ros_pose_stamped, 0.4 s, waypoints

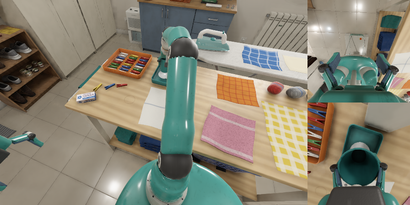R 262 -779 110, 11 -32 -94, -94 -33 0, 67. L 438 -32 268, 0 0 -100, 0 -100 0, 96. Camera 86 -70 641, 21 -57 -80, -94 -34 0
right_pose: {position: {x: 0.2622, y: -0.7789, z: 0.1098}, orientation: {x: 0.804, y: -0.569, z: 0.140, w: 0.099}}
right_gripper: {position: 0.0667}
left_pose: {position: {x: 0.4375, y: -0.0318, z: 0.2677}, orientation: {x: 1.000, y: 0.000, z: 0.000, w: 0.000}}
left_gripper: {position: 0.0960}

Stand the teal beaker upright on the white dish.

right_pose: {position: {x: 0.2606, y: -0.7797, z: 0.0921}, orientation: {x: 0.804, y: -0.569, z: 0.141, w: 0.102}}
right_gripper: {position: 0.0572}
left_pose: {position: {x: 0.4376, y: -0.0315, z: 0.2677}, orientation: {x: 1.000, y: 0.000, z: 0.000, w: 0.000}}
